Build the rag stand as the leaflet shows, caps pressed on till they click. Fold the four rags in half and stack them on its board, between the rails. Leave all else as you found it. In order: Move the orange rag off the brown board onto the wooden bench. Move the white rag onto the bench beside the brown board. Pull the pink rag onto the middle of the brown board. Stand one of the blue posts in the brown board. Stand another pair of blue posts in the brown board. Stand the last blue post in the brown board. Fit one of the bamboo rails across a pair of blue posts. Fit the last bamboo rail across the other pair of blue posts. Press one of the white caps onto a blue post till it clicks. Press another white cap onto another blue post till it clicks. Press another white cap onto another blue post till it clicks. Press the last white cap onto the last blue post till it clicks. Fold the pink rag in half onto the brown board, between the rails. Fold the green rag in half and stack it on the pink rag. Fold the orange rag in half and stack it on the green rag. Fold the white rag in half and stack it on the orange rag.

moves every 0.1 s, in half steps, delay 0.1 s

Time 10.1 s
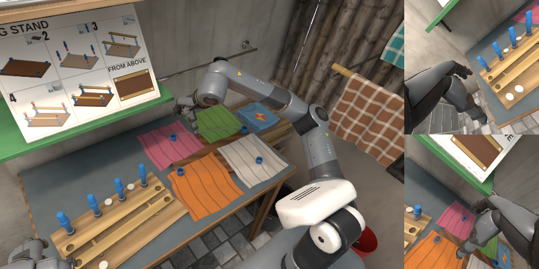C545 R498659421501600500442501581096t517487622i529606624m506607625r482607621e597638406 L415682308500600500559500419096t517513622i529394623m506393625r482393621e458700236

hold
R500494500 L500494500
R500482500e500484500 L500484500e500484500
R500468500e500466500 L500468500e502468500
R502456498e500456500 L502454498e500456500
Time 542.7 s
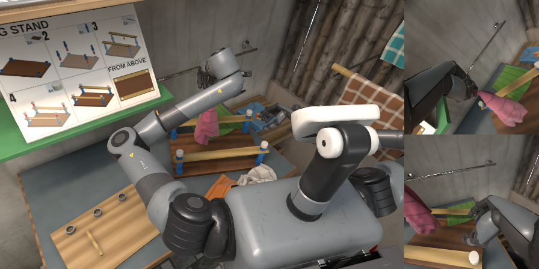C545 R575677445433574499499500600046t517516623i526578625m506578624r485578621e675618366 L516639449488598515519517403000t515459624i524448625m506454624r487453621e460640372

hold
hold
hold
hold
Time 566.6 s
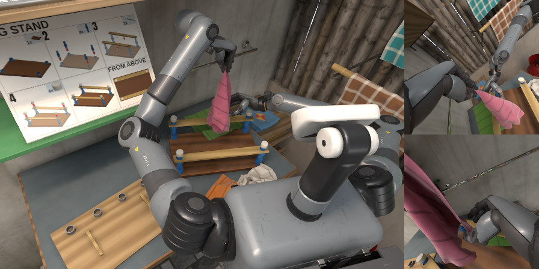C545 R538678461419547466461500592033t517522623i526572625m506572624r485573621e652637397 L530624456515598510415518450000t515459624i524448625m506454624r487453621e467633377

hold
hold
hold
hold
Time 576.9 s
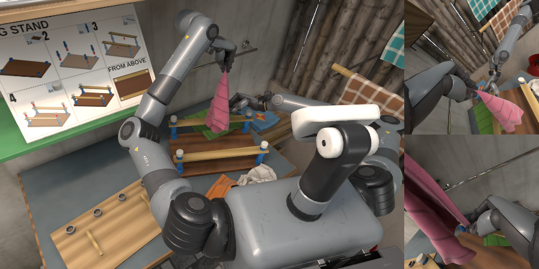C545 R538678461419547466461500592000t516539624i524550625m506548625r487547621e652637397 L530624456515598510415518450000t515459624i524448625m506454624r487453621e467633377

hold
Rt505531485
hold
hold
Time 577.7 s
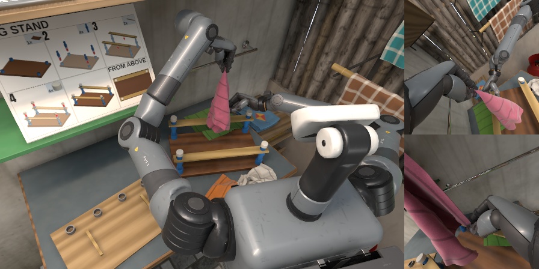C545 R538678461419547466461500592000t516540623i524550625m506548625r487547621e651637397 L529624456515598510415518450000t515459624i524448625m506454624r487453621e467633377

hold
hold
hold
hold
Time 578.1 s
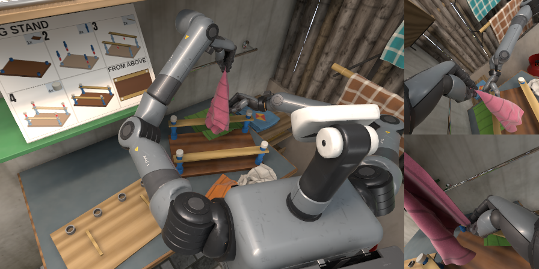C545 R538678461419547466461500592000t516541623i524550625m506549625r487547621e651637397 L529624456515598510415518450000t515459624i524448625m506454624r487453621e467633377

hold
hold
hold
hold
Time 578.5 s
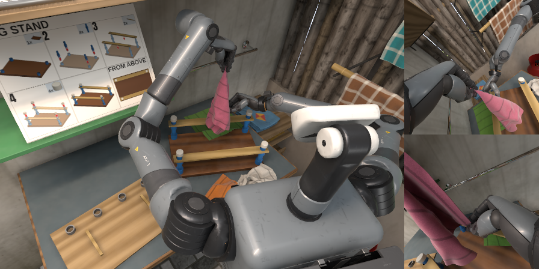C545 R538678461419547466461500592000t516541623i524550625m506549626r487547621e651637397 L530624456515598510415518450000t515459624i524448625m506454624r487453621e467633377

hold
R506494498504500494500 L494504498500498500500
R510488497509502489500e506448500 L486508495500492500500
R514482495511504481500 L478512493500488498500
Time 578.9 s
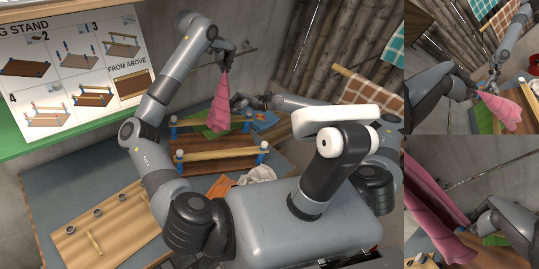C545 R539677461420550467461499592000t516541623i524550625m506549626r487547621e652635397 L529625456515598510416518448000t515459624i524448625m506454624r487453621e466634377

R520476495515506477500 L473514490500486498500
R522474497515506477500e499408488 L473514490500486498500
R520476497513504479500e501434486 L476514493502486498500
R518480493513504479500e511468483 L478514495502486498500
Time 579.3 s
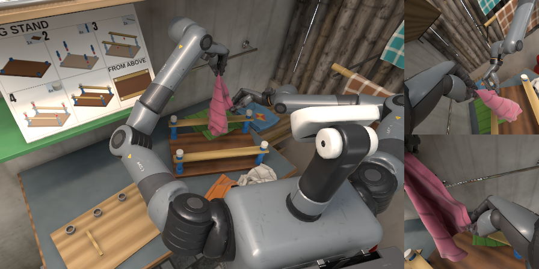C545 R543673461428565476465495593000t516541623i524550625m506549626r487547621e652616395 L523628454515598512422519440000t515459624i524448625m506454624r487453621e461637373

R520478493515506477500e519492481 L476516495500484498500
R520474493516506475500 L474518492500484498500
R518470493516506475500 L473518490500484498500
R514468493518506475500 L473518490502484498500
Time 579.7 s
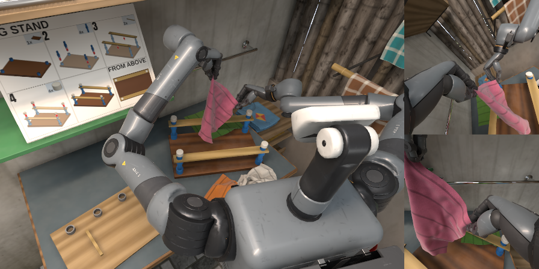C545 R548668460440579487467491594000t516541623i524550625m506549626r487547621e655612391 L518631453515598515430521431000t515459624i524448625m506454624r487453621e456642369

R512468493518508475500 L475518490502484498500
R512466493516508475500 L477522491500484500500
R508466493516508475500 L479524491500484500500
R506464492516508473500 L481524491502482498500
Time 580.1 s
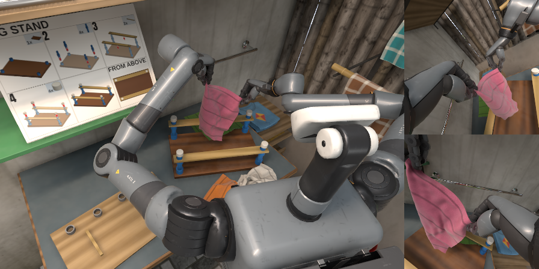C545 R552662459456590501470485594000t516541623i524550625m506549626r487547621e657609389 L512636451514598517440522423000t515459624i524448625m506454624r487453621e452646364

R507464490516508473500 L481524491502482498500
R505462490516508475500 L481526491502484500500e482512473
R504464492514508475500 L483526491502484500500
R504466492514506475500 L487526491500484498500
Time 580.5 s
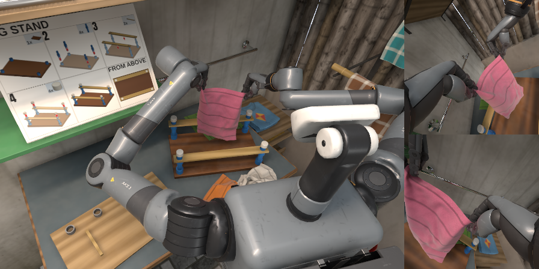C545 R554653458477596516473478594000t515542623i524550625m506549626r487547621e655603389 L508642448512597521452524416000t515459624i524448625m506454624r487453621e447650356

R504470492513506477500 L487524491500486498500
R504474494511506483500 L488520493502490500500
R502482496507504488500 L492514496502492500500
R500488498504502492500 L496508496
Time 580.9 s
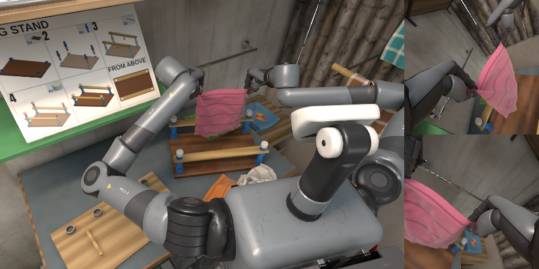C545 R555648457490597524473474593000t516542623i524550625m506549626r487547621e653600389 L505646447511597523459525412000t515459624i524448625m506453624r487453621e445653353

R502496500502502496500 L498502498
R502500500
hold
hold
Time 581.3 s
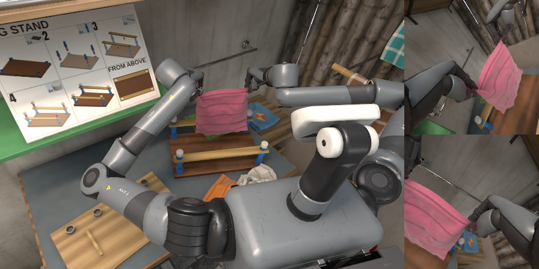C545 R556647457493596525473474593000t516542623i524550625m506549626r487547621e652600390 L505647447511597523460526412000t515459624i524448625m506453624r487453621e445654352

hold
hold
L500500500
hold
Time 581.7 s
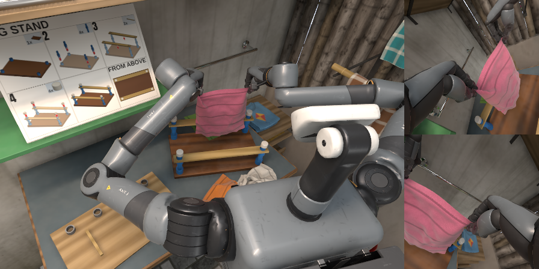C545 R556647457493596525473474593000t516542623i524550625m506549626r487547621e652600390 L505647447511597523460526412000t515459624i524448625m506453624r487453621e445654352

hold
hold
hold
hold
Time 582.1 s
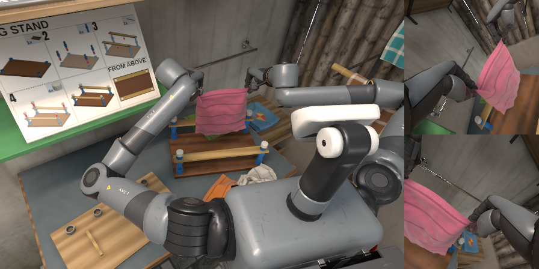C545 R556647457493596525473474593000t516542623i524550625m506549626r487547621e652600390 L505647447511597523460526412000t515459624i524448625m506453624r487453621e445654352

hold
hold
hold
hold
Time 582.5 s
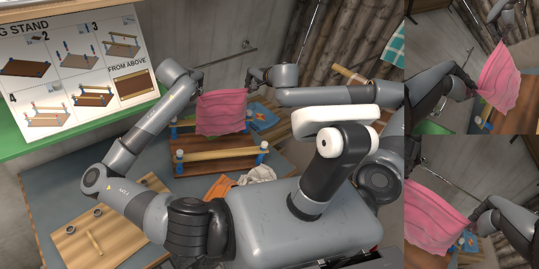C545 R556647457493596525473474593000t516542623i524550625m506549626r487547621e652600390 L505647447511597523460526412000t515459624i524448625m506453624r487453621e445654352

hold
hold
hold
hold
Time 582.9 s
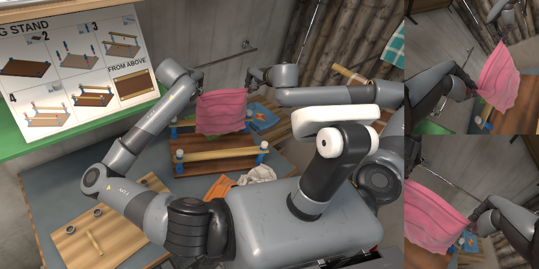C545 R556647457493596525473474593000t516542623i524550625m506549626r487547621e652600390 L505647447511597523460526412000t515459624i524448625m506453624r487453621e445654352

hold
hold
hold
hold
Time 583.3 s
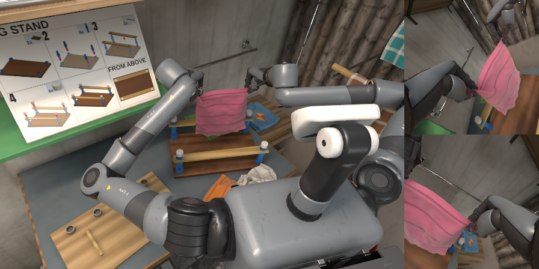C545 R556647457493596525473474593000t516542623i524550625m506549626r487547621e652600390 L505647447511597523460526412000t515459624i524448625m506453624r487453621e445654352

hold
hold
R500506500 L500506500500492500500
R500514502 L498514502502484500500
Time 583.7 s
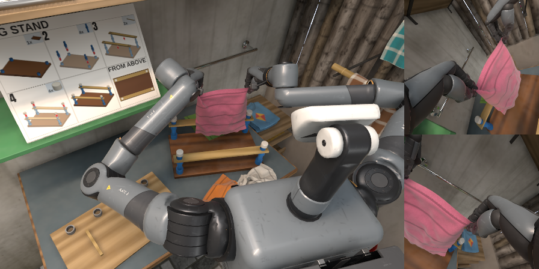C545 R555647457493596525473474593000t516542623i524550625m506549626r487547621e652600390 L505647447511597523462526411000t515459624i524448625m506453624r487453621e445654352

R500524504502500500500 L498524504502478500500
R498530506504500500500 L500530504502472500500
R498532506e498508506 L500530504504468500500
R500532506502500502500e496508506 L500530504504468500500
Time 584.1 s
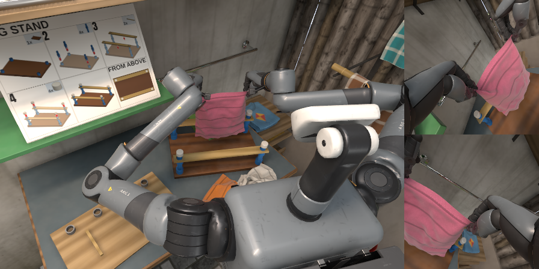C545 R555652458493596527473472592000t516542623i524550625m506549626r487547621e651602391 L504652448506596526478527406000t515458624i524448625m506453624r487453621e445656351

R498530504504500502500 L500530504504470500500
R498532506504500500500 L500530506504470500500
R499530512 L497530510504474500500
R497528518502500500500 L497530516502480500500
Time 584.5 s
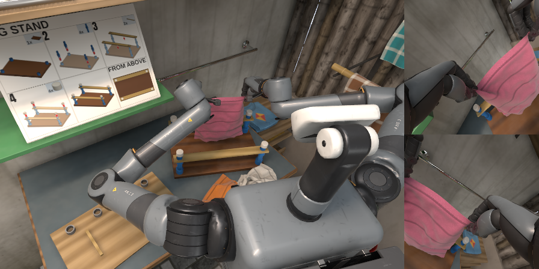C545 R555659459492595529473470592000t516542623i524550625m506549626r487547621e650604393 L504659449500595530500530405000t515458624i524448625m506453624r487453621e448661352

R497524522 L495528520502488502500
R497522522 L495524522
R497520524 L495520524500498500500
R497520524 L495520524
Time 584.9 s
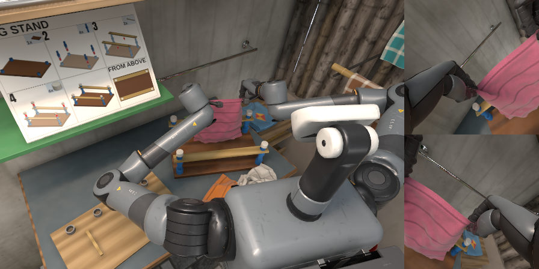C545 R554665464492595529474470592000t516542623i524550625m506549626r487547621e648607395 L503664454497595531507531405000t515458624i524448625m506453624r487453621e450663353

R496520526 L494520526
R497520524 L494520526
R497522520 L495522522
R497526514e492506507 L495526514
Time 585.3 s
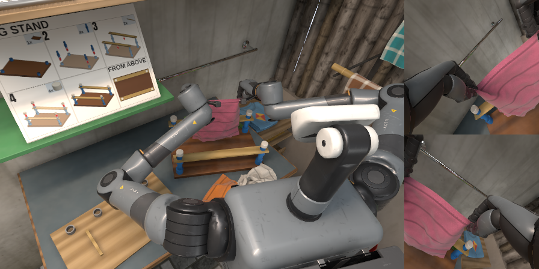C545 R553669469492595529473470592000t516542623i524550625m506549626r487547621e646610398 L502669459497595530507531405000t515458624i524448625m506453624r487453621e452664355

R502526500 L498528502
R503524486 L501528490
R505520478 L503522478e491508481
R506516474 L504518474
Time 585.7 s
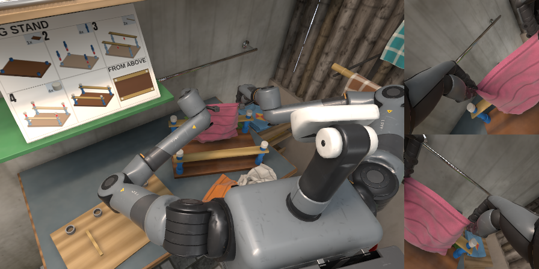C545 R553675468492595529474470592000t516542623i524550625m506549626r487547621e645612399 L502675458497595531507531405000t515458624i524448625m506453624r487453621e452667352

R506516472 L506516472
R508518470 L504516472
R508518472 L504518472
R506520474 L506522472
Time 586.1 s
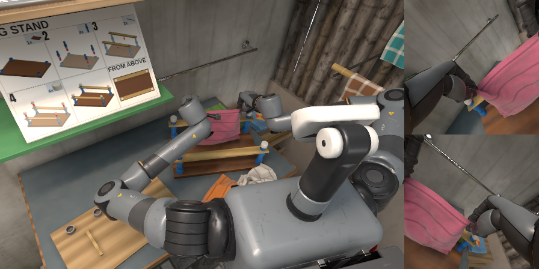C545 R554679462492595529474469591000t516542623i524550625m506549626r487547621e647614398 L503678453497595531507531405000t515458624i524448625m506453624r487453621e451669349

R505522476 L503522476
R505524478 L503524478
R503524478 L503524478
R505524478 L503524476
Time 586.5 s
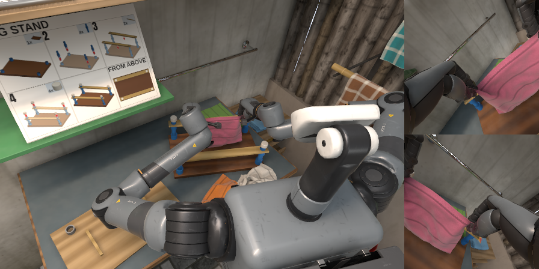C545 R555684457492595529474470592000t516542623i524550625m506549626r487547621e649616398 L504684448497595531507531405000t515458624i524448625m506453624r487453621e450672344

R505524478 L503524478
R505524478e504506498 L503526478
R503522478 L503524478
R503522478 L503524478
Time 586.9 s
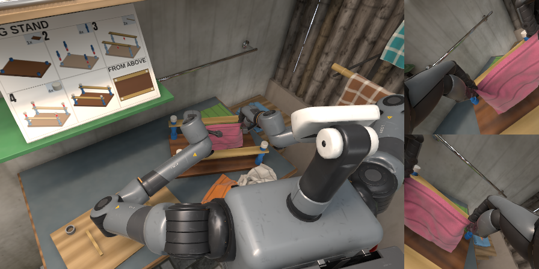C545 R556689452492595529474470592000t516542623i524550625m506549626r487547621e650619397 L505689442497595531507531405000t515458624i524448625m506453624r487453621e449675339

R505524478 L503524476e495504480
R505524478 L505524476
R505520480 L503522480
R503518482 L503518484
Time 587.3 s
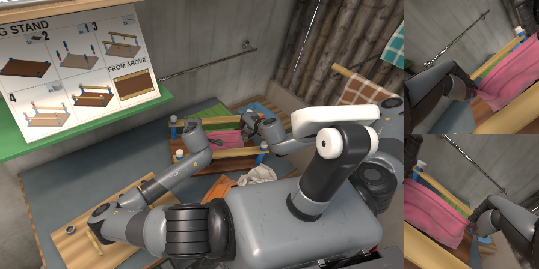C545 R557694448492595529474470591000t516542623i524550625m506549626r487547621e650621397 L506694438497595531507531405000t515458624i524448625m506453624r487453621e449676335

R503514486 L503514486
R503510490 L500510492
R502506496 L500506496
hold
